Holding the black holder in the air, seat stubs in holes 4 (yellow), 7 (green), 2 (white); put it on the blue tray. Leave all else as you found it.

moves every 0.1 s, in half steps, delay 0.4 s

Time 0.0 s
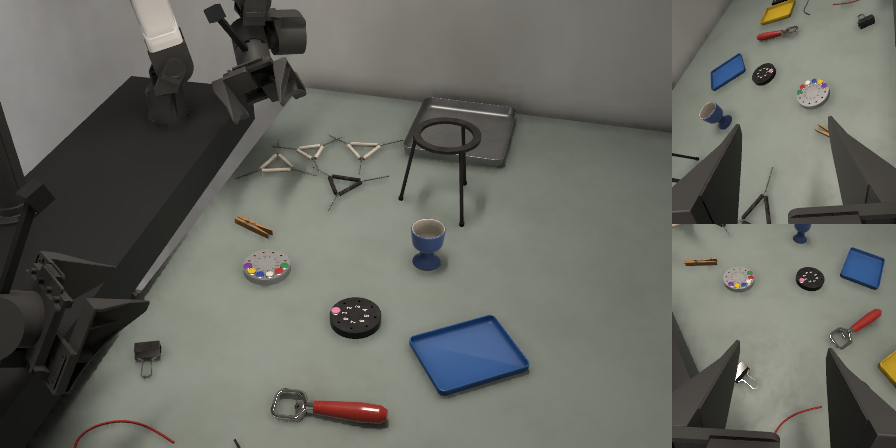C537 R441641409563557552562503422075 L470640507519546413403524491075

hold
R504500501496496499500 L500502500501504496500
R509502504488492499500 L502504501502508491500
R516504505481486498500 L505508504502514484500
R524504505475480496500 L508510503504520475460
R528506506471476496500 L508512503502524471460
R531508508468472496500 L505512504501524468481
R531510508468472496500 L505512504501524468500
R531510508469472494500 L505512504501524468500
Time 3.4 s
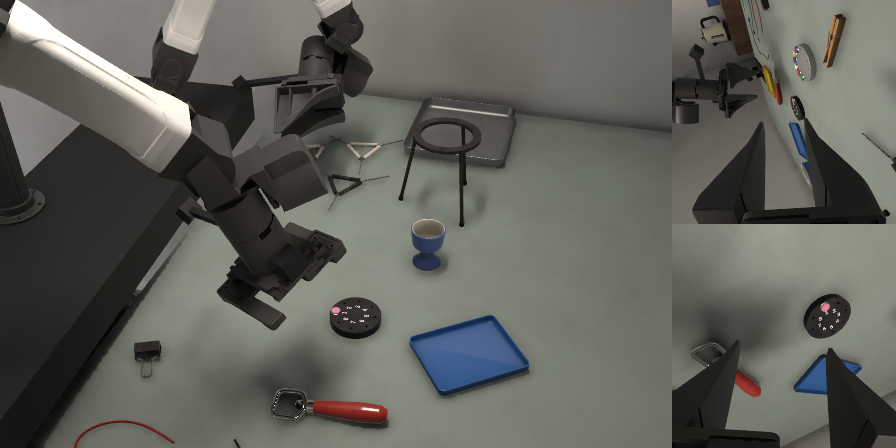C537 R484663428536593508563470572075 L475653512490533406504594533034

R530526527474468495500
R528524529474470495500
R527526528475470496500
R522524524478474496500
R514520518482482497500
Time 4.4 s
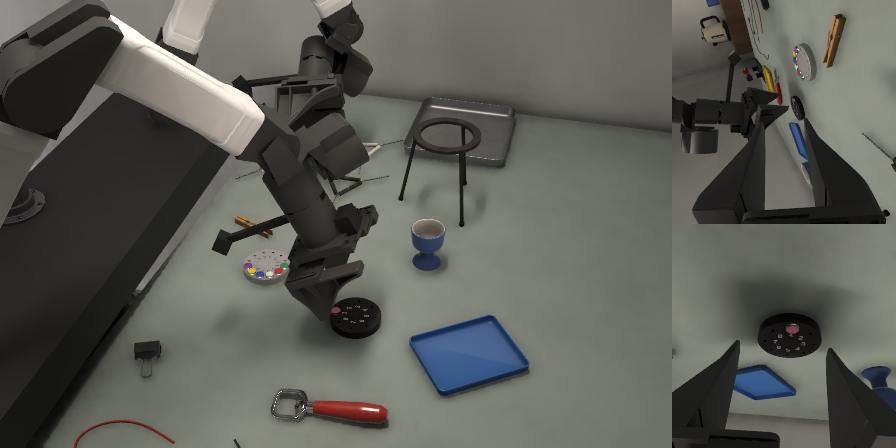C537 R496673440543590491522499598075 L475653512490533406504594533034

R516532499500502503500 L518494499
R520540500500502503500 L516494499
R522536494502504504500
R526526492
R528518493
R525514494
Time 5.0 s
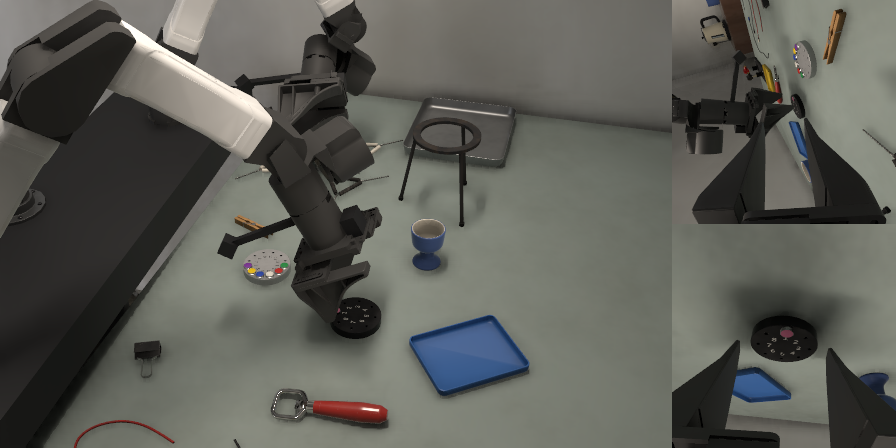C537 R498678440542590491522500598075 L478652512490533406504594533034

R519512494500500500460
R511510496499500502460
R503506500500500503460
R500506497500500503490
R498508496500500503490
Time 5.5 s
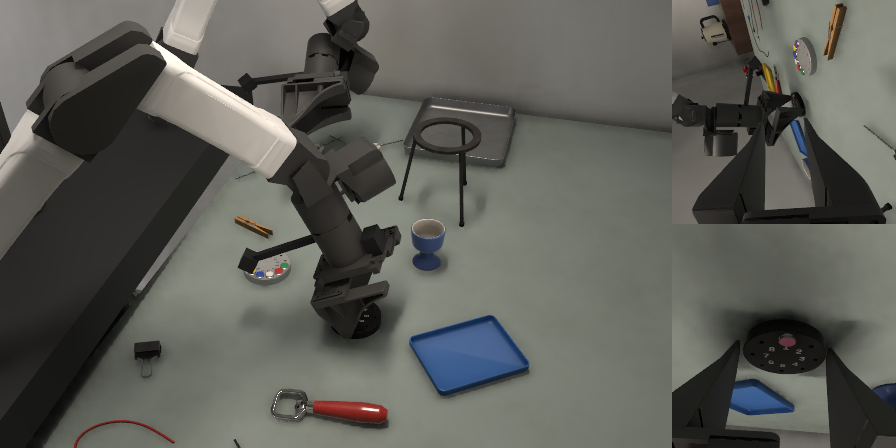C537 R504682438542590491524499597075 L478652512490533406504594533034

R498508499500500503490
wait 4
R501484498500500500500 L498504486
R503460502500498500500 L496508475
R503444510501490498500 L497506478
R503434522503478492500
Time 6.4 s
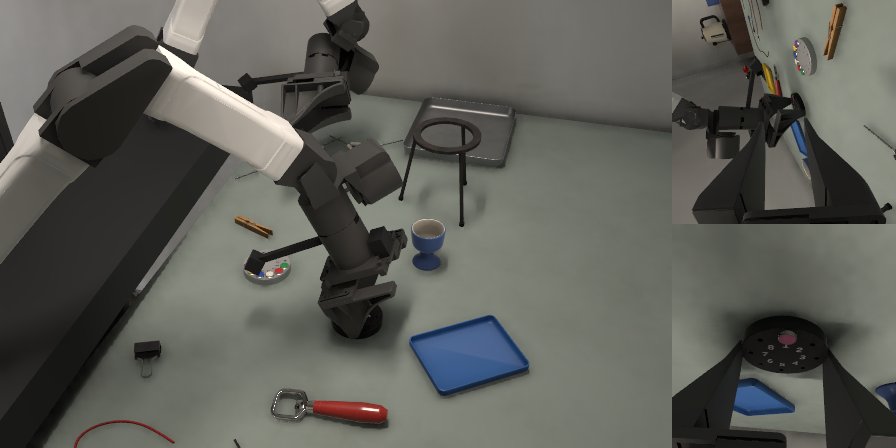C537 R505682438541591491524499597069 L478652512490533406504594533034

R502440537507470488500
R495454546508464486500
R490468550507460488500
R488474549506460489500
R488476546506460489500
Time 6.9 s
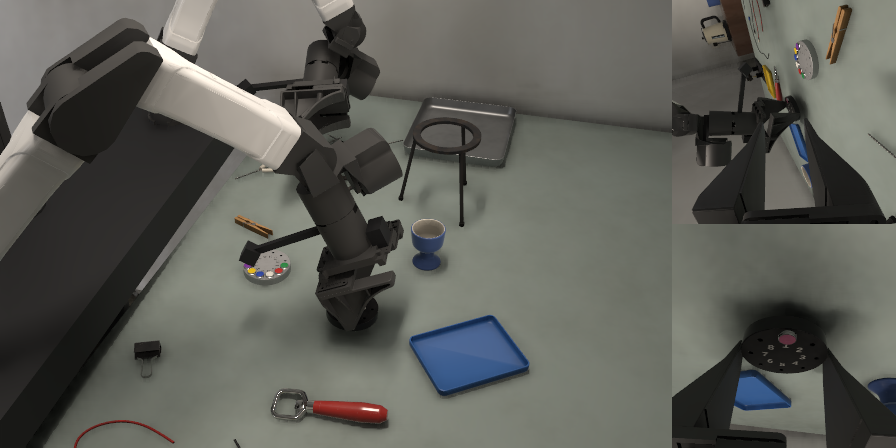C537 R503675440541591494515500599069 L477654508489533406503594533034

R489474544507460488500
R491472546507460488500
R491470548507462488500
R490470550507462488500
R488472549510460487500
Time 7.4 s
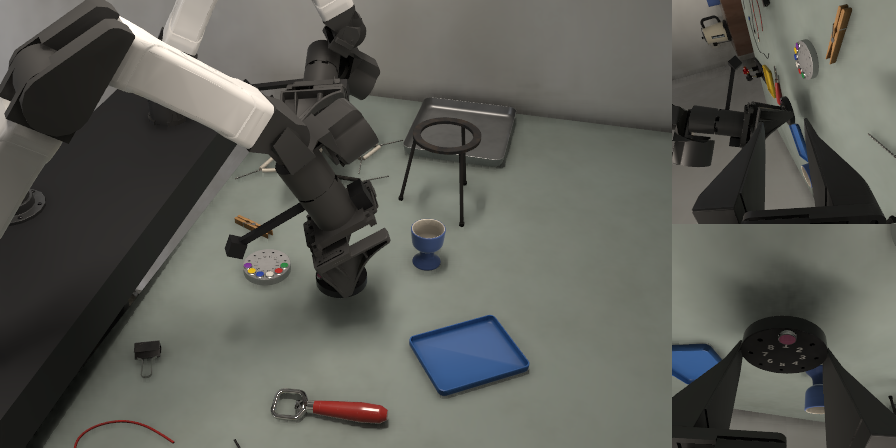C537 R498671451545588513482495598069 L477654508489533406503594533034

R488472549510460487500
R488472549507460488500
R487470550507460488500
R485470549510460487500
R485468549510460487500
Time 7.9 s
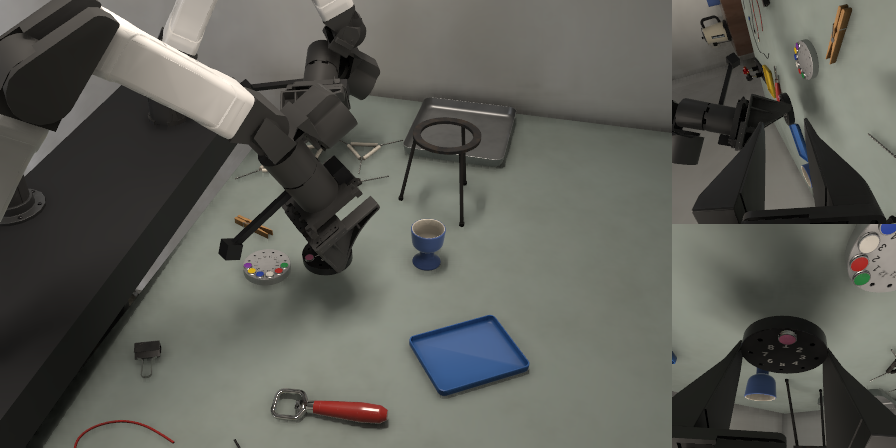C537 R494668461543585531450493587069 L477654508489533406503594533034

R488468549510460487500
R487470550510460487500
R489468552510460487500
R490466553510460487500
R492466554510460487500
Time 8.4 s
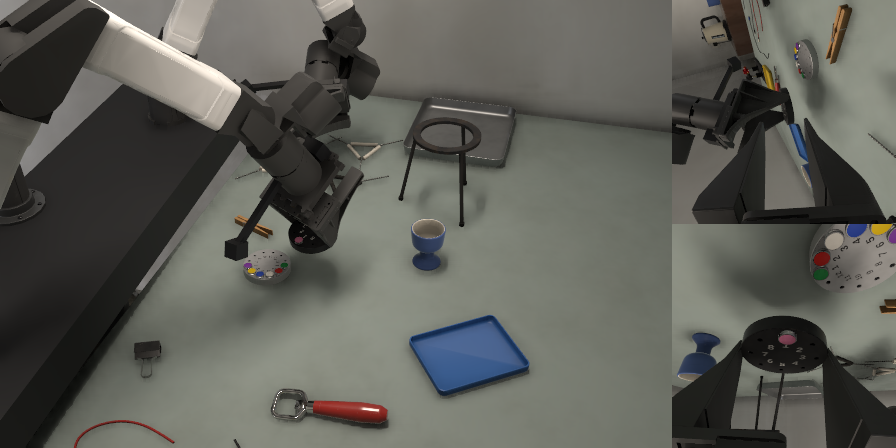C537 R487666471533581548422494563069 L477654508489533406503594533034

R489472552510460487500
R485480549508460489500
R482486547507460490500
R481484548506460492500
R481480546506460492500
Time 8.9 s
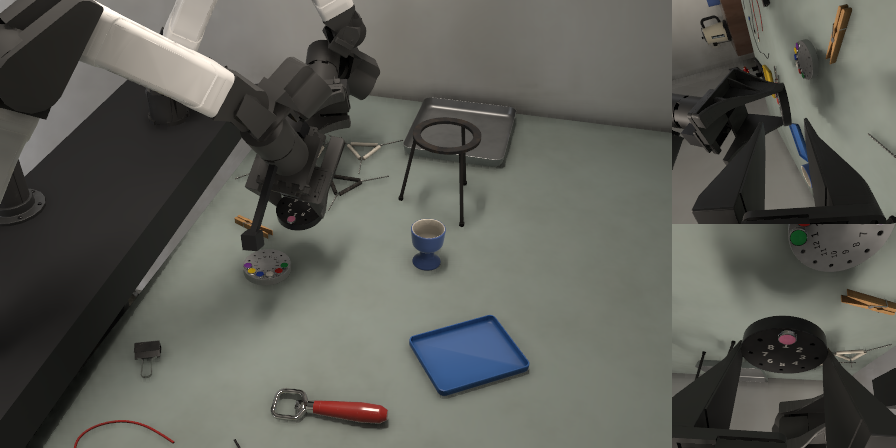C537 R483661482520577561406498533069 L477654508489533406503594533034

R483478545507462490500
R488480536509472492500
R491484528508480493500
R497488520505488496500
hold
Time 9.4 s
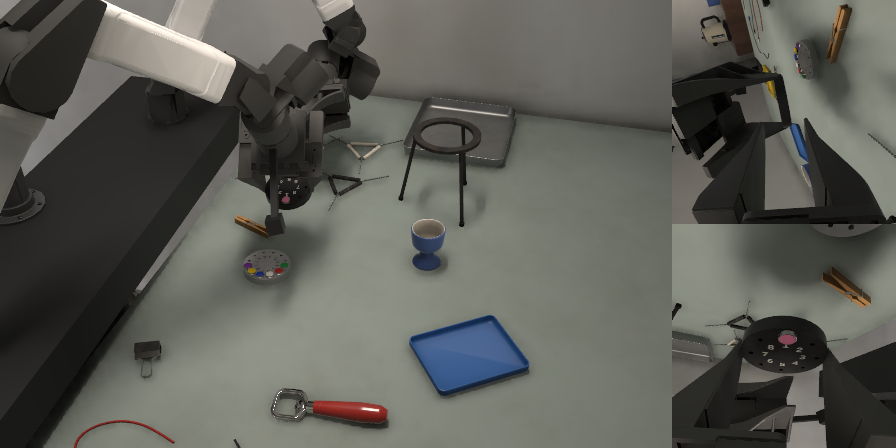C537 R477660491503574567400503501069 L477654508489533406503594533034

hold
R503488510
L500498497
L498500489499500504500
L497502478499500512500
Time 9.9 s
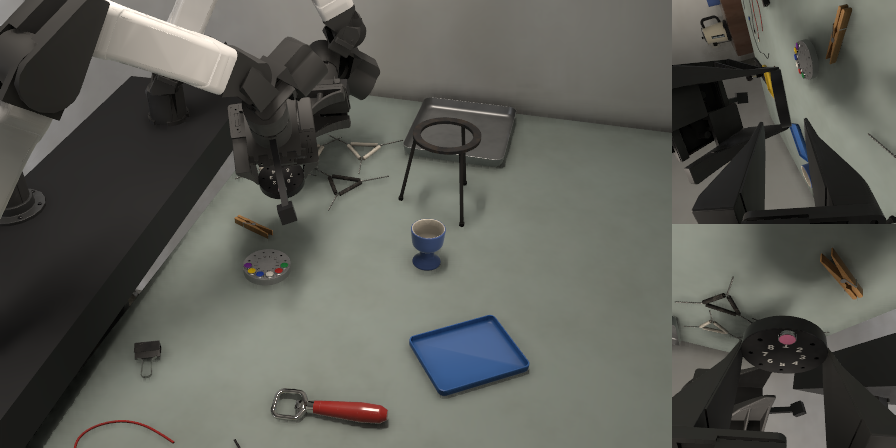C537 R476659494498573568400504493069 L477654508489533406503594533034

L497504470498500516500
L494508468500500517500
L494510468499500512500
L494510468
L496510469
L496508472
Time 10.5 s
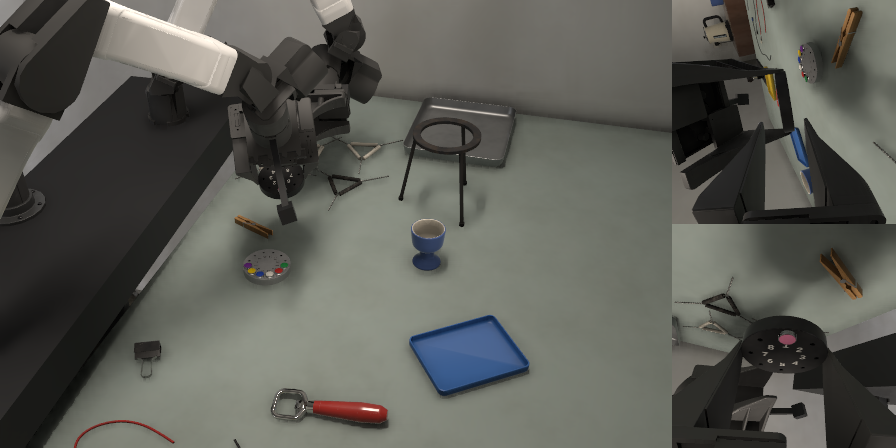C537 R476659494498573568400504493069 L477654504486531406495594532034

L499502482500500500466
hold
hold
hold
hold
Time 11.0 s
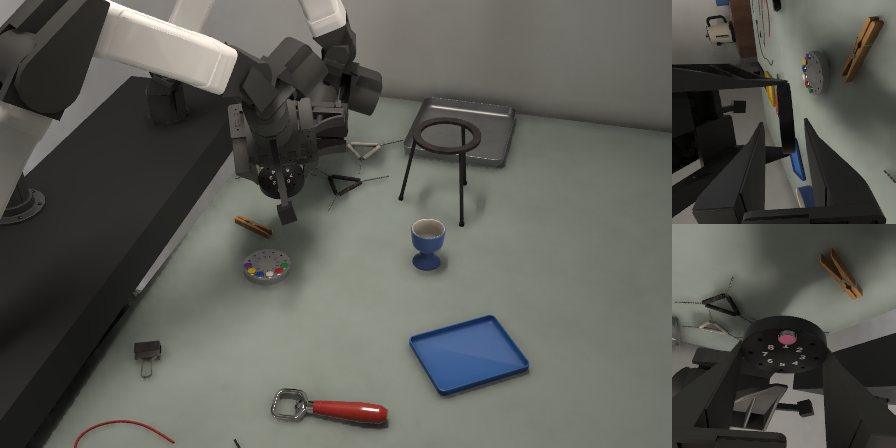C537 R476659494498573568400504493069 L476657497485531406492594532034

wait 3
R501490508504496498510
hold
R499490512
R500490510502498497500
hold
L501486496494500501500
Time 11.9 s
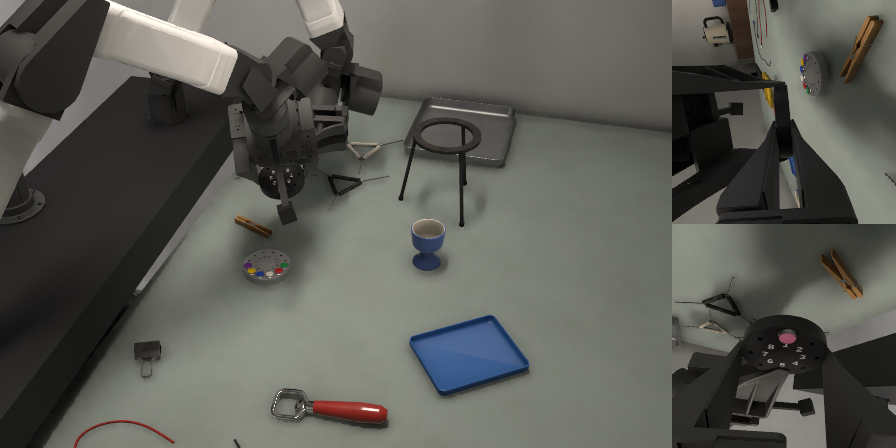C537 R476659494498573568400504492075 L476657497485532406493594533012

R502486501 L501482496
R502468494 L501480496493498502500
R493462482498494499500 L501480496493498502500
R489466464492486497500 L501478496492498501500
R487482448488478496460 L501478496
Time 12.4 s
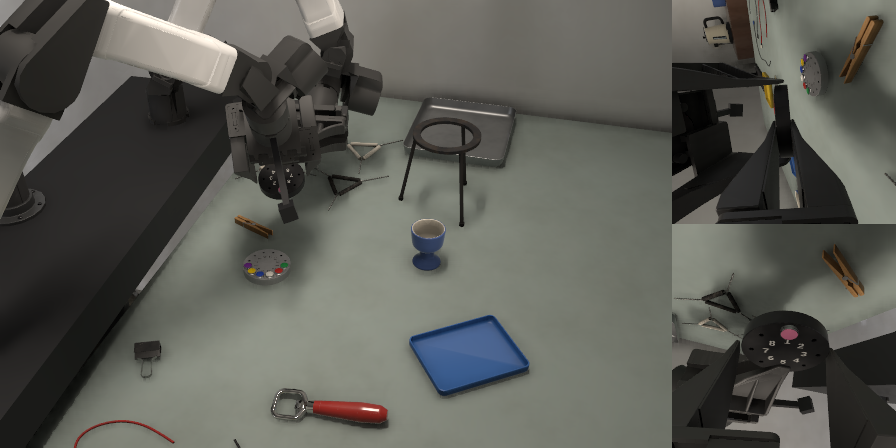C537 R476658494498573569400505492075 L476657497485532406493594533012

R483502440482472497460 L502478494
R481518438481472496460
R480528440481470496474 L504484498493498502500
R481538438481470496500
R483546437480470497500
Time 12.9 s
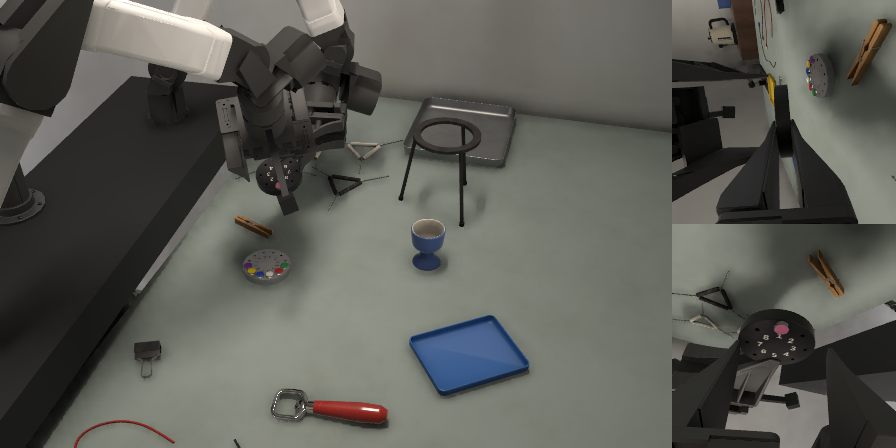C537 R474654486492578562402505481058 L475655497485530406493595531012

R481550436478472499500
R481552438478474499500
R484552448483478500500
R488550466490488500500
R492538481494494501500
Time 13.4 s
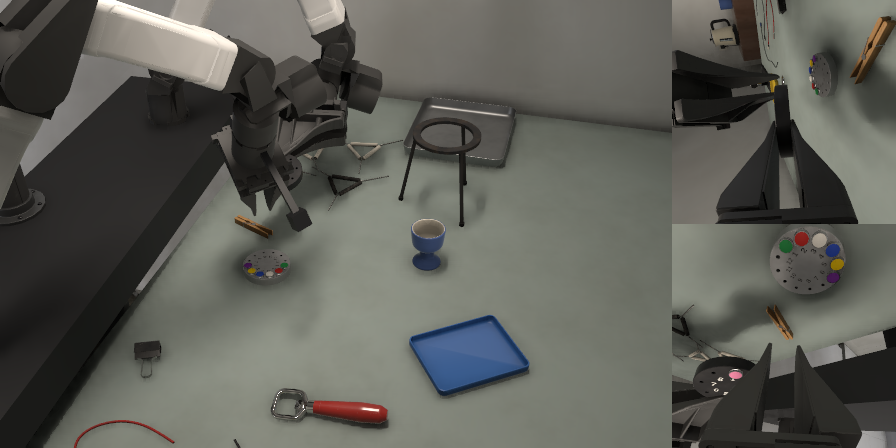C537 R469663471481587545411503455021 L475654497484530406493595531012

R494522491
hold
hold
hold
R497516498500502503500
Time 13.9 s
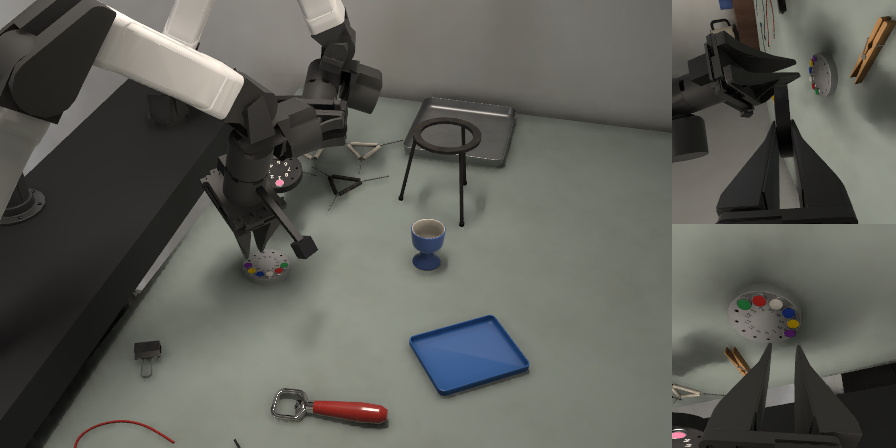C537 R466673463476591534417499444021 L475654497484530406493595531012

R491526498502504504500
R487532500502506504500
R490528500502506504500
R497524498
R496518502
R496514499
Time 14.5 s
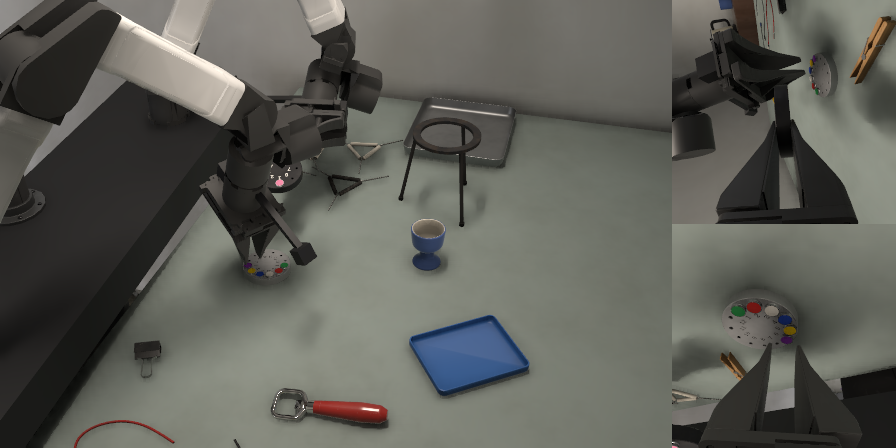C537 R465675463476590535416499445021 L475654497484530406493595531012

hold
R496510499500500503479
R496510499
hold
R496510499
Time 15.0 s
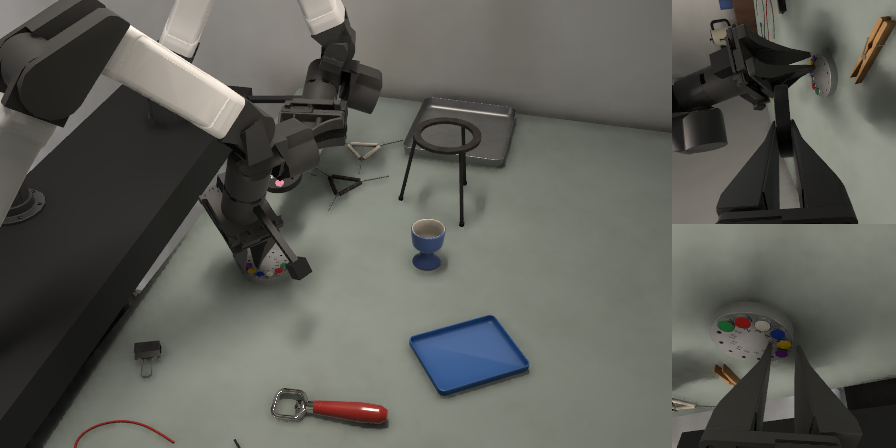C537 R465678463476590536415498447021 L475654497484530406493595531012

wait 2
R498494499
R497476500
R498460506500502500500
R504446508503508500500
R508446516504520501500
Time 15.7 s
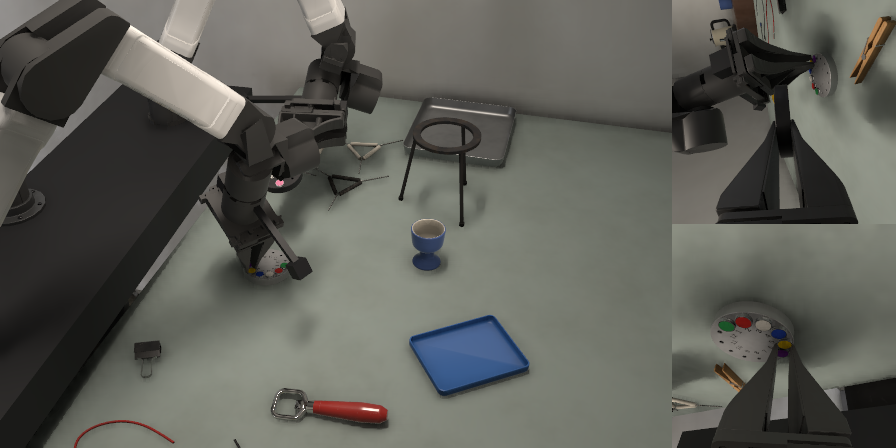C537 R464678463475590536415498447011 L475654497484530406493595531012

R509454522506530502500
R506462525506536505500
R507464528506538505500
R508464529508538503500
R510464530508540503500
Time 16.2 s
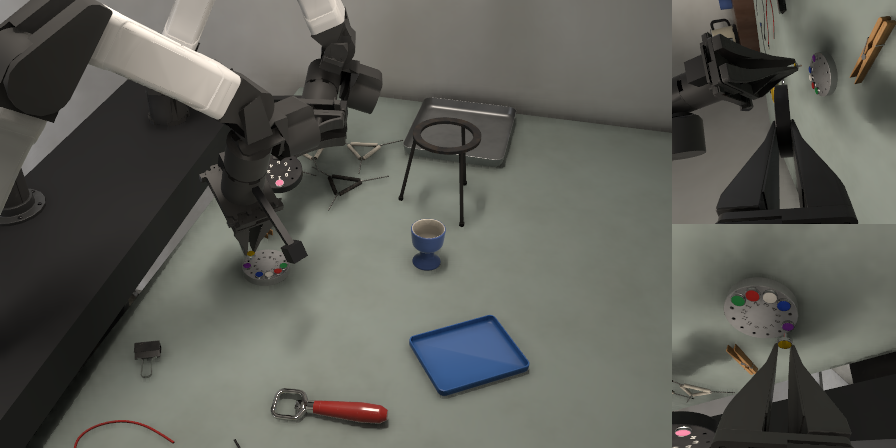C537 R465668466479589541408497460011 L475654497484530406493595531012

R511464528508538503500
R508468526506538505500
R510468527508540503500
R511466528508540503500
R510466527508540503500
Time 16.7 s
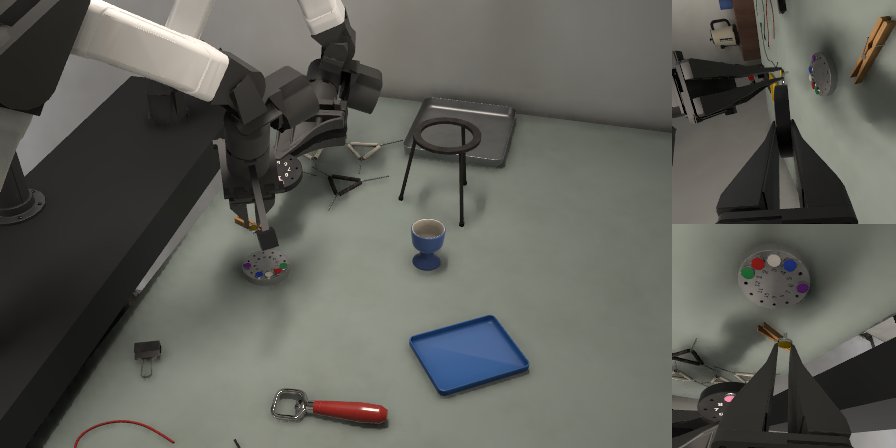C537 R467662471489586549401494490011 L475654497484530406493595531012

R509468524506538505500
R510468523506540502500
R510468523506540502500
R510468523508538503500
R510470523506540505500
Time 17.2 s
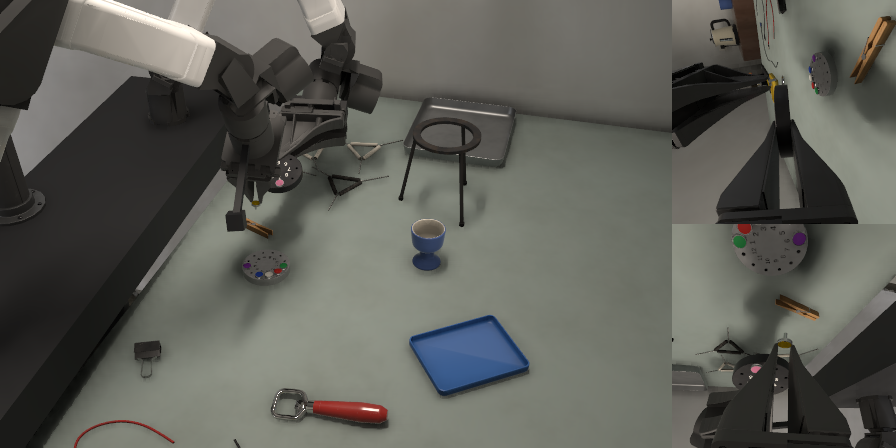C537 R469655478504583555404488526011 L475654497484530406493595531012

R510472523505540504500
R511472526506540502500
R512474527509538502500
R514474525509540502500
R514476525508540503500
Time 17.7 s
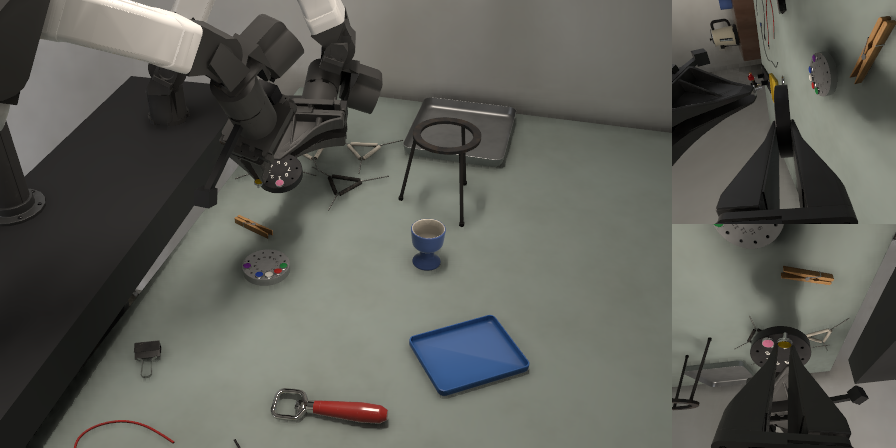C537 R471650482518582554417483554011 L475654497484530406493595531012

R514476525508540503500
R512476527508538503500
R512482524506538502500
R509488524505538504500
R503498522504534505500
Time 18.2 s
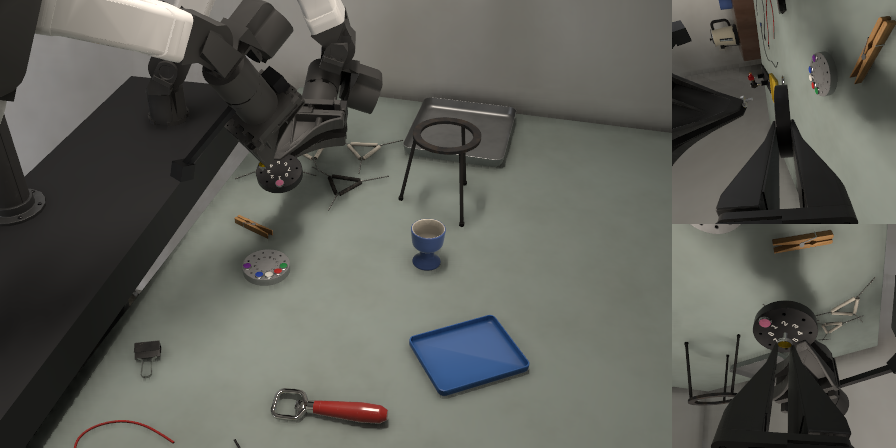C537 R473645488534580549443476579011 L475654497484530406493595531012

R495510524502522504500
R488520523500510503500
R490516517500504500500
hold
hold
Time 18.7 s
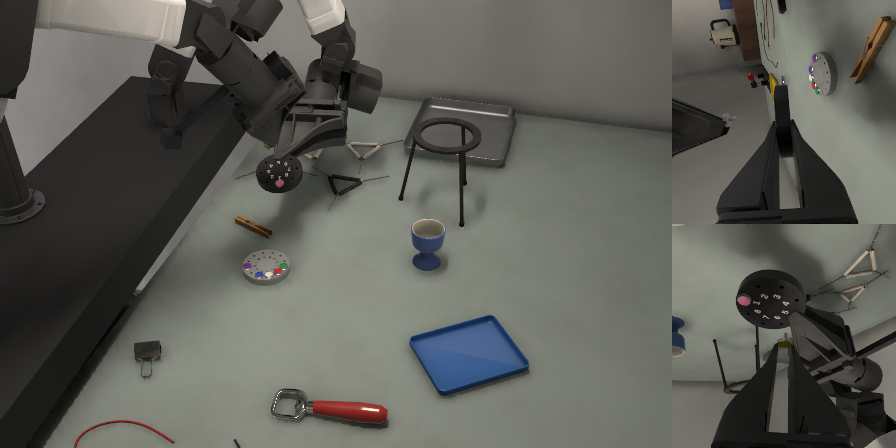C537 R474643493543579543465471589011 L475654497484530406493595531012

hold
R499508502500504493500
R500510503502506487500
R500510503503506482500
R503502502506506482500
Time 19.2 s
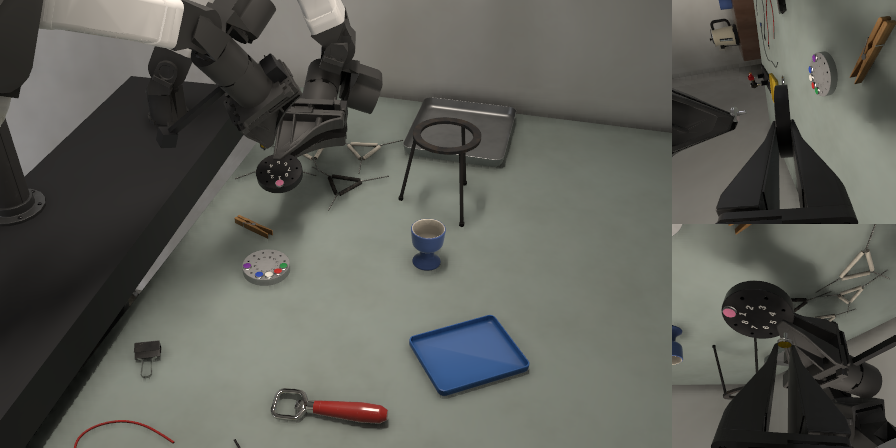C537 R473644495544579542467471590011 L475654497484530406493595531012

R503492502505506486500
hold
hold
hold
R499500504
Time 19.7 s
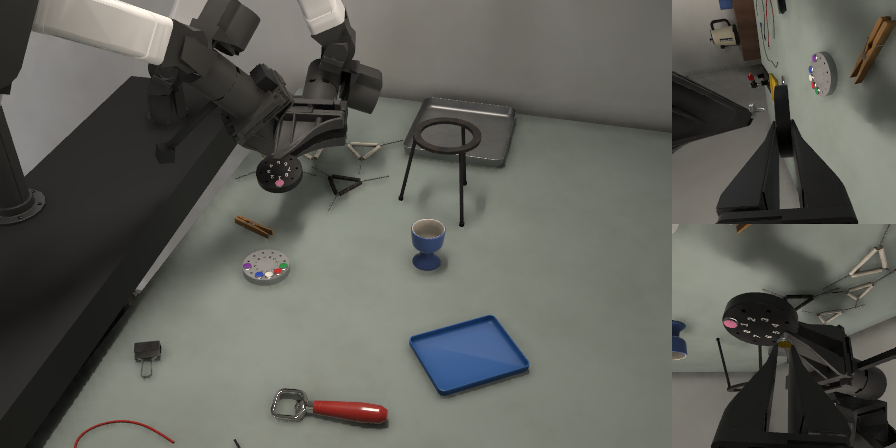C537 R473647495555573541468473591011 L475654497484530406493595531012

R499506504501500498500
R501510506
R501514506
R499520504
R497522500496500502500
R497522498
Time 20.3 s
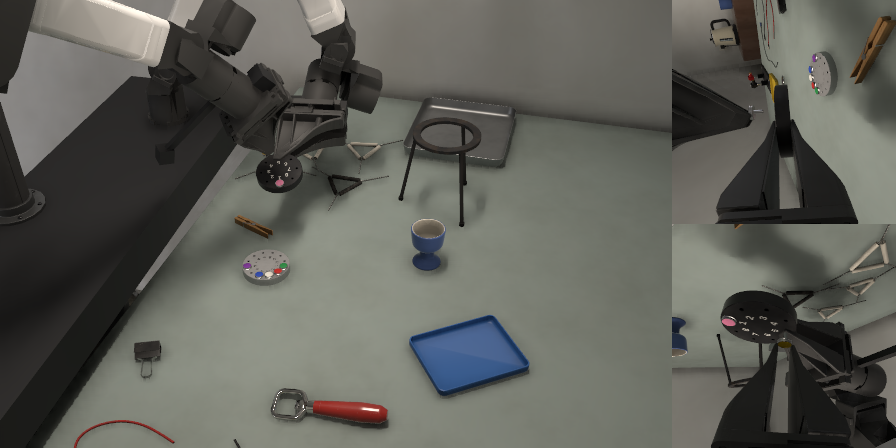C537 R473648496555572542467472590011 L475654497484530406493595531012

R497520498496500505500
R494518498
R490522500496500505500
hold
R492522497
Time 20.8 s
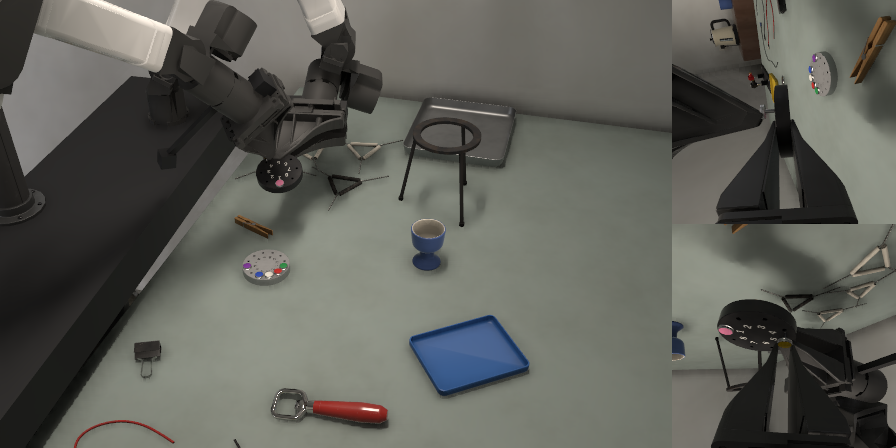C537 R473650496555573541468473591011 L475655497484530406494595531012

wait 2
R494514498
R493506500496498505500
R490508500
R488514499496498505500
R492518497496498505500
R491520498496498505500
R492520501
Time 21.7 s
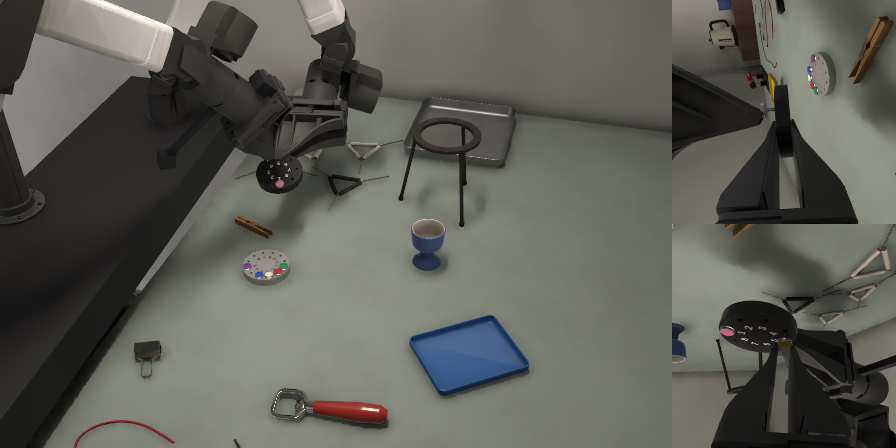C537 R472650496554574541468473591011 L475655497484530406494595531012

R494522501
hold
hold
hold
R497514500498500503500
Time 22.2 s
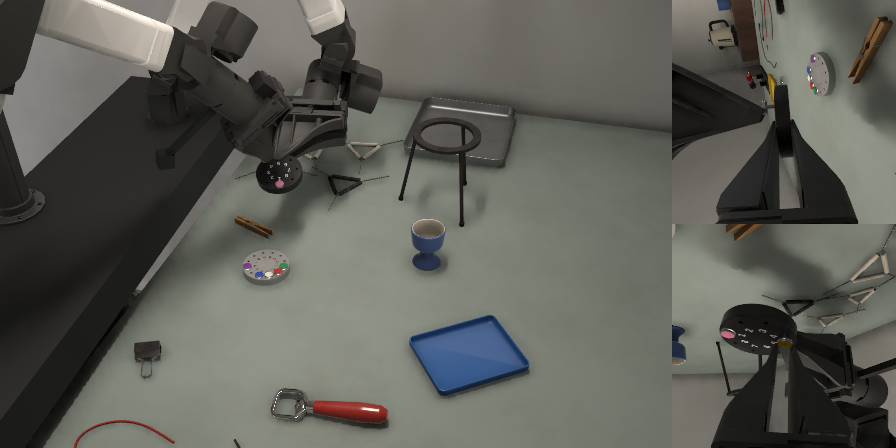C537 R473652496553574541468473591011 L475655497484530406494595532012

R502514501
R502514501499498502500
R498510503499498502510
hold
hold
hold
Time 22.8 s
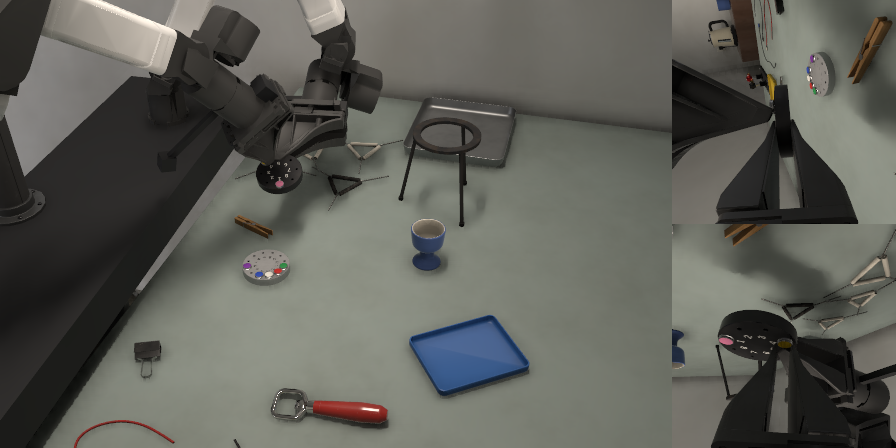C537 R473653497553575540468474591011 L475655497484531406494595532012

R499506502
R500492497
R497478488499498502500
R494476461493494502500
R496480432490490503500
R497502410484486505500
R500526407480484507500
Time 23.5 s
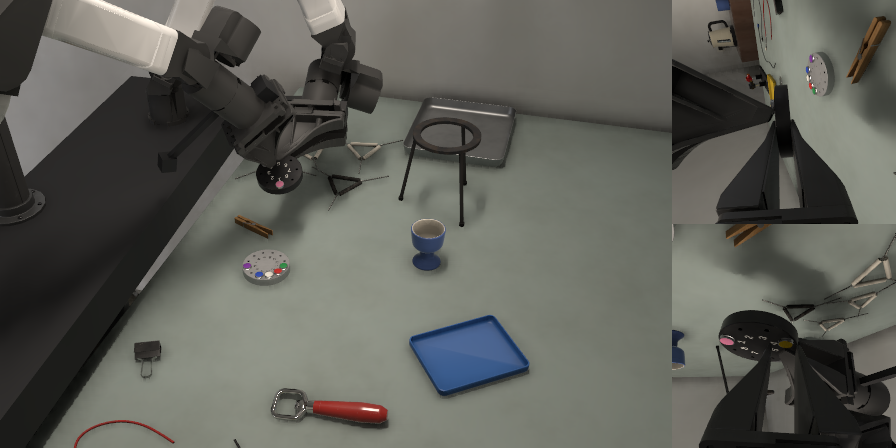C537 R473652495552576540468474591021 L475655497484531406494595532012

R504554418477480508500
R509570429474478508500
R512578441474480508500
R512578451477482508500
R507566468484488508500
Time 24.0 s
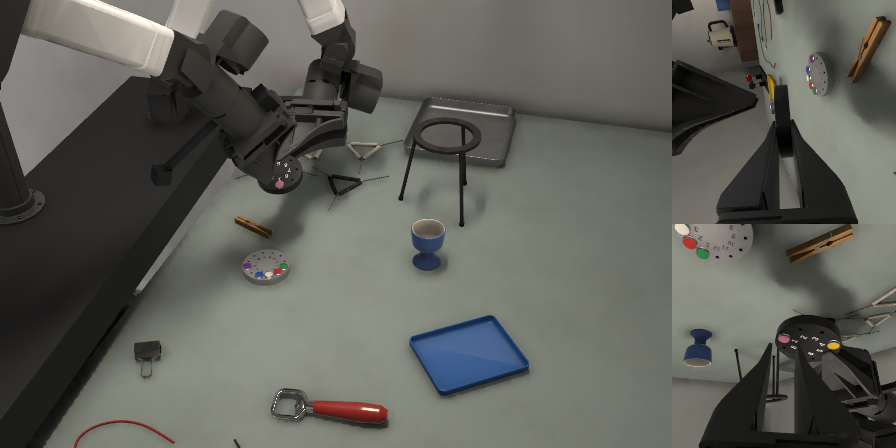C537 R473654478545582535459485590021 L475655497484531406494595532012

R505548484492494504500
R504526495
R503512500
hold
hold
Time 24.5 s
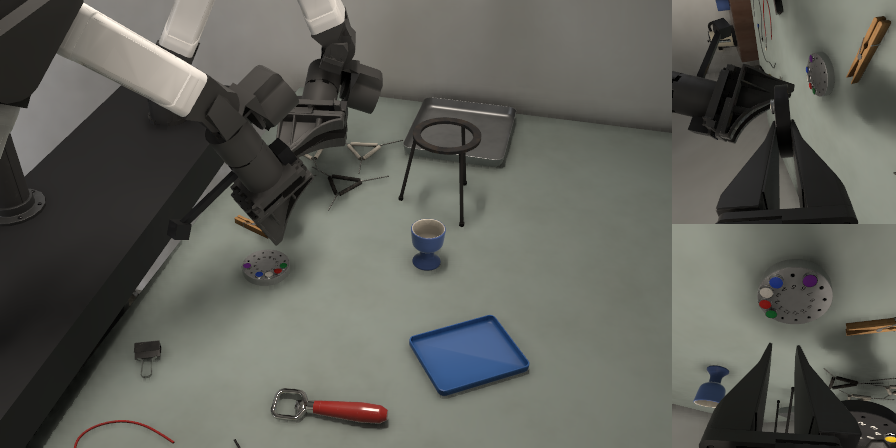C537 R475671466536590524448498585021 L475655497484531406494595532012

R505518496499500504500
R514530495
R518534496499500504500
R516530499499500504500
R512522501
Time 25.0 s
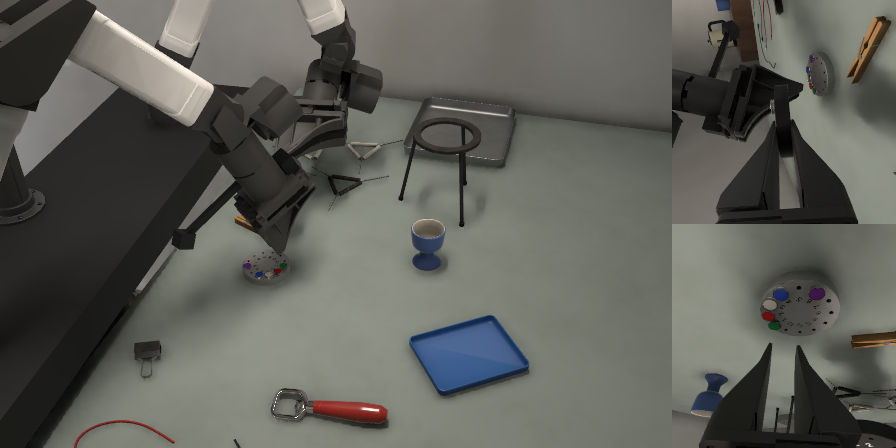C537 R476672466537590525447498585021 L475655497484531406494595532012

R506516502500498500479
hold
R501512498
hold
hold
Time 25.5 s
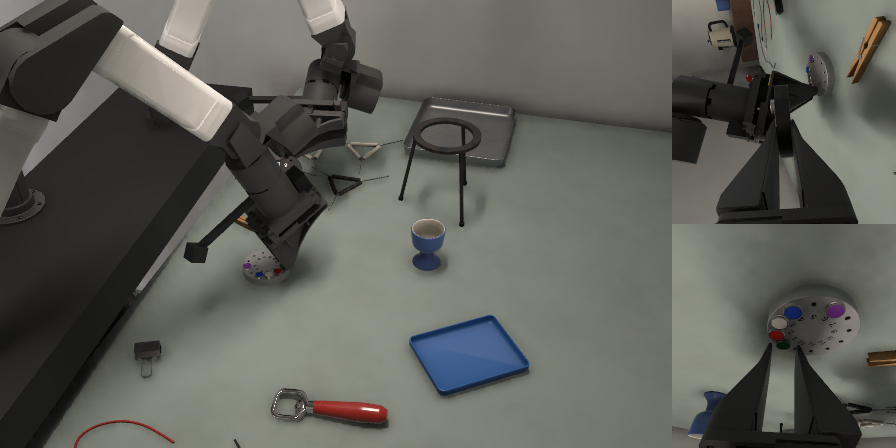C537 R479679466534591524447498585012 L475655497484531406494595532012

hold
R500496500
R500478500
R502458501502500501500
R504440511506500499500
R516420532514502495500
R525408556524502495500
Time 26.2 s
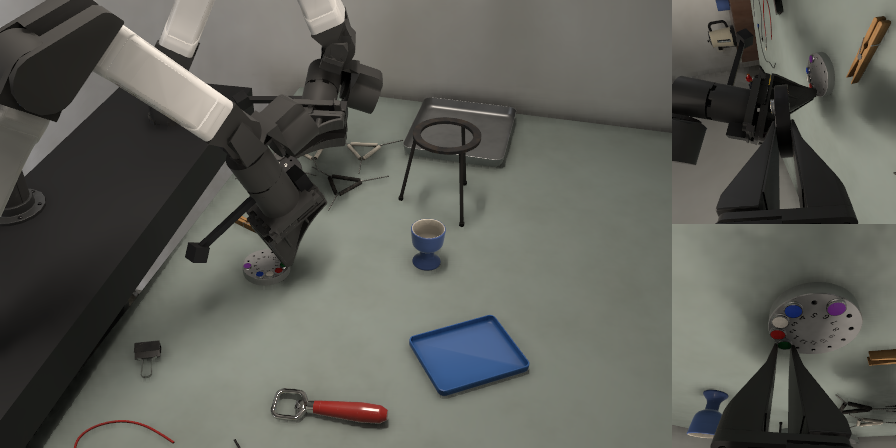C537 R479677466534591524447498585011 L475655497484531406494595532012

R527402573529500494500
R527402578531500496500
R522410574530500497500
R518420569527500498500
R506458555518500499500
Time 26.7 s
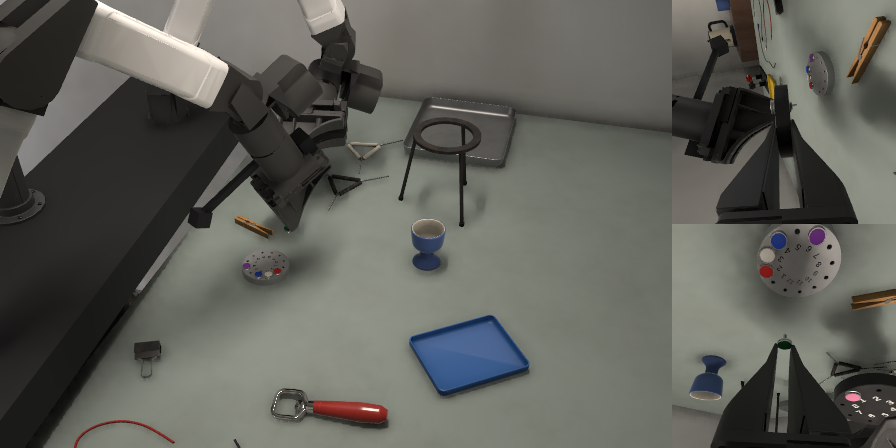C537 R483658477536586537447486584011 L475655497484531406494595532012

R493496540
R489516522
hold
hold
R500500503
